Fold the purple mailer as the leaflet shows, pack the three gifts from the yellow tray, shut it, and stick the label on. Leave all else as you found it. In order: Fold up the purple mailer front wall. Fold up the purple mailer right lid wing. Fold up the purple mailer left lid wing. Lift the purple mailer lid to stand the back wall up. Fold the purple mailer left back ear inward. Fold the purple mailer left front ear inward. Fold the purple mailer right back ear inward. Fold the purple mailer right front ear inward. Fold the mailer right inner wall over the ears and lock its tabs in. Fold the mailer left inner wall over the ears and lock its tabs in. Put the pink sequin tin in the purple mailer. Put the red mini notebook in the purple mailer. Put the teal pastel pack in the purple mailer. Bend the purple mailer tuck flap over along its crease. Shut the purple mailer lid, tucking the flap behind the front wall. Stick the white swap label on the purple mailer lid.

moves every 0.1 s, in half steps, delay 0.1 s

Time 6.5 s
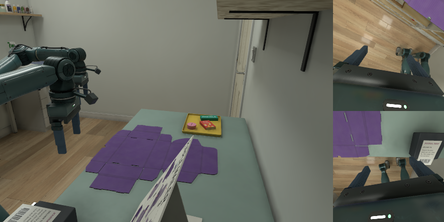C521 R428586402499600500505500400110e393541336 L397590516501600500504500400110e323539531

hold
B500501500
B501504499
B503507497
B505511495
B506515494
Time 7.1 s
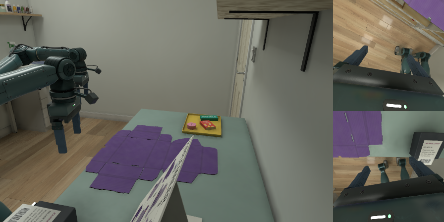C521 R429585403499600500504500400110e394541338 L399590517501600500504500400110e325539534

B507518494
B508521492
B509525491
B510528490
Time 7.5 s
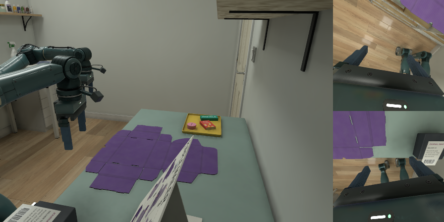C521 R431586409499600500502500400110e395541345 L404590523501600500502500400110e331539542

B511530489
B512532488
B513534487
B514536486
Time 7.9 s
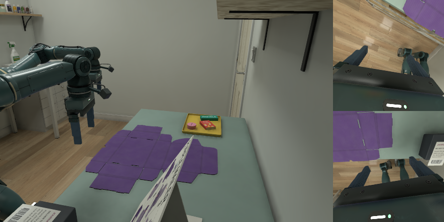C521 R436586418499600500499500400110e398541356 L412590533501600500498500400110e341539555

B515538486
B515539486
B515539485
B515540484
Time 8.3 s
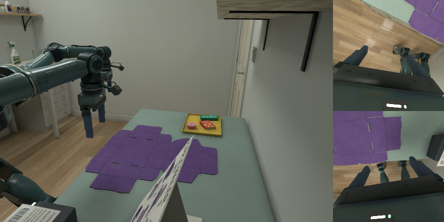C521 R442586429499600500495500400110e401541368 L423590545501600500494500400110e353539570

B515539485
B515539486
B515539486
B515539486
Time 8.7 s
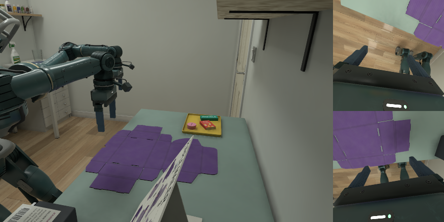C521 R449586439499600500490500400110e406541381 L435590556501600500490500401110e366539585

B514537486
B513535486
B513532487
B512530489
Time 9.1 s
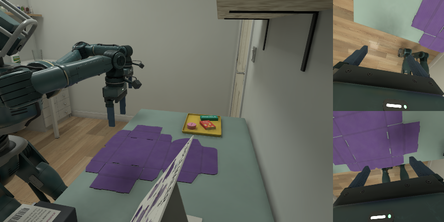C521 R456586449499600500486500401110e410541392 L447590567501600500486500401110e378539597

B511528490
B509526491
B508523491
B507519492
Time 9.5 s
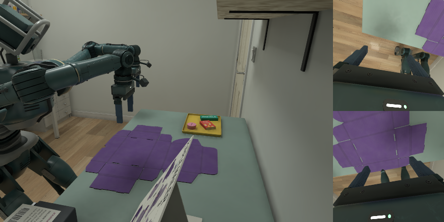C521 R461586457499600500483500401110e413541400 L456590574501600500483500401110e388539606

B506516494
B505513496
B504509497
B502505498
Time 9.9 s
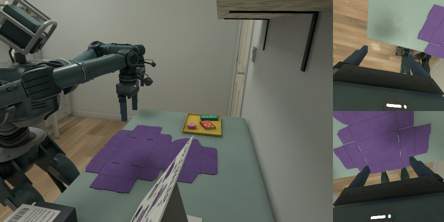C521 R464586461499600500482500402110e415541405 L461590578501600500481500402110e393539611

hold
hold
hold
hold
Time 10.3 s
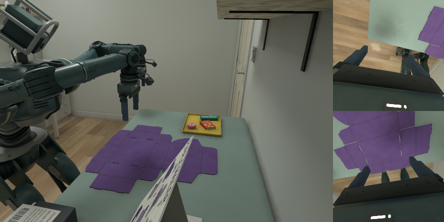C521 R465586461499600500481500402110e415541405 L461590578501600500481500402110e393539611

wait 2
L499500502500498500500
L496502507500496500500
L491504513498494501500
L490506517498492499500e484514511
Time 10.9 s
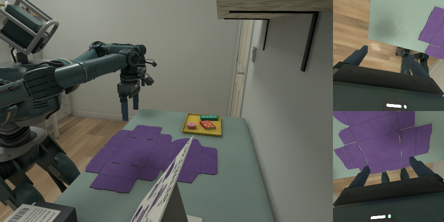C521 R465586461499600500481500402110e415541405 L461591579501600500483500401110e392541612

L488508518498490499500e480514512
L486512518496488501500e481522514
L484516517494488502500e483528513
L485520514494488502500e483532513
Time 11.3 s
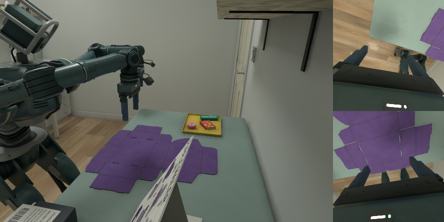C521 R465585461499600500481500402110e415541405 L458593583501600497490497401110e388546615

L486522510494488500500e485538513
L487524504494488500500
L488526495492490502500
L492528486492492502500e502546506
